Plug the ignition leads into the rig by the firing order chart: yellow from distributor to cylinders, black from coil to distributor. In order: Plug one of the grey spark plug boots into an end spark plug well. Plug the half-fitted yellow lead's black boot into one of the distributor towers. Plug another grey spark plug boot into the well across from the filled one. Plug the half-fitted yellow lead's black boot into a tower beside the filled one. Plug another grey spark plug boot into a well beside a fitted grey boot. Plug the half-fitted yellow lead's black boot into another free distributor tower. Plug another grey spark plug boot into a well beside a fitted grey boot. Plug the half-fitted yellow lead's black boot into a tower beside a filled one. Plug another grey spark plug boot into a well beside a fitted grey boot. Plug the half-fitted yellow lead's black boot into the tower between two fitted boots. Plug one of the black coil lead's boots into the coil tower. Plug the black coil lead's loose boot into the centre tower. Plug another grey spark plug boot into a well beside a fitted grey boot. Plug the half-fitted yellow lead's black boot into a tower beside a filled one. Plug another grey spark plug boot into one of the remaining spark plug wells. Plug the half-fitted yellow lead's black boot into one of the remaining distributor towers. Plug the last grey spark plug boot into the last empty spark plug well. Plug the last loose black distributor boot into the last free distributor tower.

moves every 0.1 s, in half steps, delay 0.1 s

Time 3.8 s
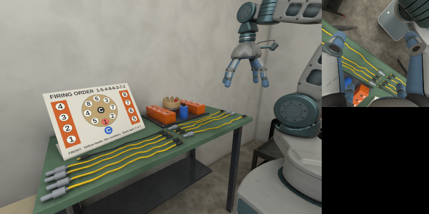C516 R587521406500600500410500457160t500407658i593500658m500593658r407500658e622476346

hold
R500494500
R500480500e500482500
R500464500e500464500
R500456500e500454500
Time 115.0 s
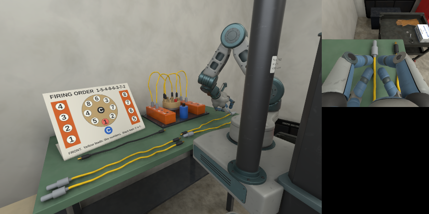C516 R606573477564566540499553415022t500479657i520500657m500521657r479500657e580474420

R511510505t500498500i502500500m500502500r498500500
R520522514
R524530520
R525530518
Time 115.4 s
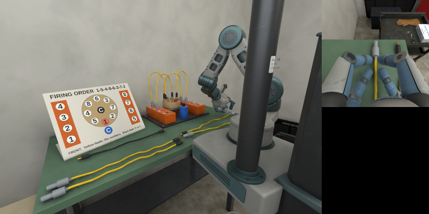C516 R608576479564566540499553415025t500478657i522500657m500522657r478500657e580475422

R526528516
R521524516500502500500t500505500i495500500m500495500r504500500
R511514509
R503506503t500505500i495500500r504500500
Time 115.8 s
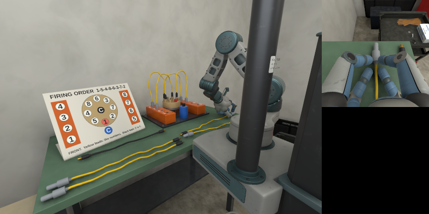C516 R613582482564566539498553415022t500480658i521500657m500521657r479500657e579478428

Rt500505500i495500500m500495500r504500500
Rt500505500i495500500m500495500r504500500
Rt500505500i495500500m500495500r504500500
Rt500505500i495500500m500494500r505500500
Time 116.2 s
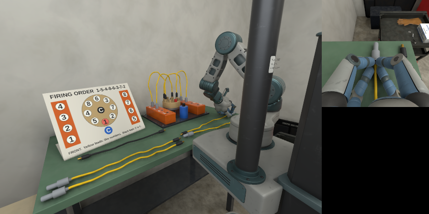C516 R613582483564566540498553415012t500486658i515500658m500517658r482500658e579479428

Rt500505500i495500500m500493499r506500500
Rt500505500i495500500m500498499r507500499
Rt500506499i494500499r508500498
Rt500507499i493500499r504500498
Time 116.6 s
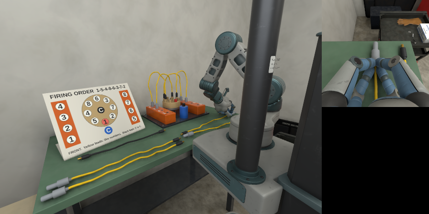C516 R613582482564566540498553415007t500489658i512500658m500516659r484500659e579479428

R500502500t500508499i492500499
Ri491500498
R498504499t500508496i490500495m500491496r510500496
R498506499t500511494i485500492m500487494r514500494
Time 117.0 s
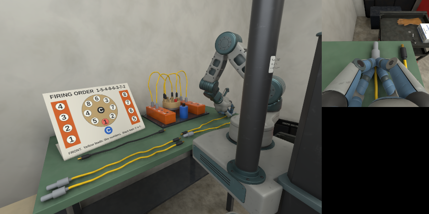C516 R613582482564566540498553415006t500491661i511500661m500517659r484500659e579479428

R500506500r514500494
R500506500
R500506500m500488495
R500508500
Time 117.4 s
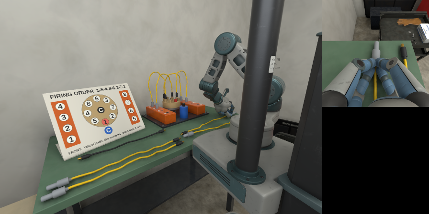C516 R613583482564565540498553416005t500491660i511500660m500515658r485500659e578480429

hold
hold
hold
R500502500498498504500
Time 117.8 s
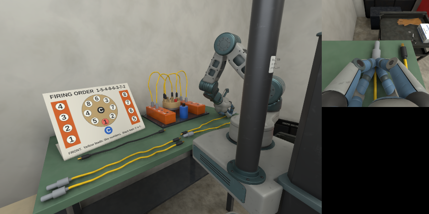C516 R613583482564565540498554416004t500491660i511500660m500515659r486500659e578480429

R500486500501496512500
R500464500505494522500
R501438498507490532500t500511494i485500492m500487494r514500493
R499424497509488542500t500512494i484500491m500486493r515500493e625440386
